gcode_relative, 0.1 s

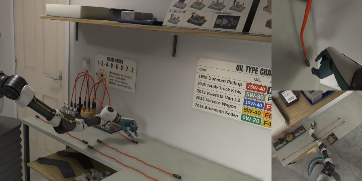R 491 -702 848, -31 -69 -66, 91 -41 0, 14, tips 15 27 124, 15 67 125, 6 44 74, -10 40 66, -22 39 60. Base. Camera -1237 -1083 1595, 94 21 -25, 24 -97 6

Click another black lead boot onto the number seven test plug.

G91 G1 X0.3 Y-0.3 Z-6.7 A0.0 B0.0 C0.0 S14.1
